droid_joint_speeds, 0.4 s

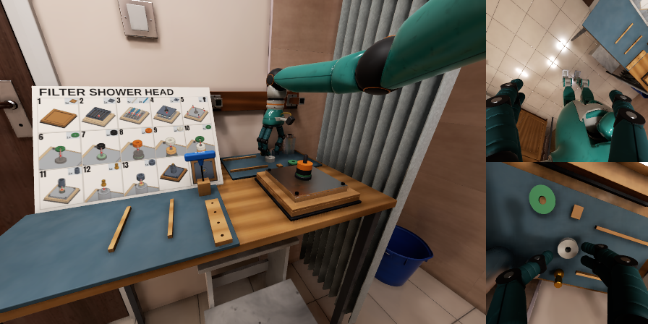R joints 46 72 -22 53 74 -90 -94, 466 -623 52, 1 2 -100, 21 98 2, 42, tips 0 -30 146, 12 29 147, -12 29 147. L joints 122 78 -67 115 -53 101 -17, 342 184 389, 0 -7 -100, 4 -100 7, 126, tips 0 75 145, 12 -74 147, -12 -74 147. Torso joints 466. Base. Head -52 22. Camera 165 -73 252, 58 -73 -37, -78 -62 0

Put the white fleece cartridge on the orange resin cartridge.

[0.01, -0.03, -0.01, -0.05, -0.02, 0.02, -0.03, 0.67, 0.000, 0.000, 0.000, 0.000, 0.000, 0.000, 0.000, 0.000, 0.000, 0.00, 0.00, 0.00, 0.00, 0.00, 0.00, 0.00, 0.00, 0.000, 0.000, 0.000, 0.000, 0.000, 0.000, 0.000, 0.000, 0.000, 0.000, 0.000, 0.000, 0.000, 0.00, 0.00]
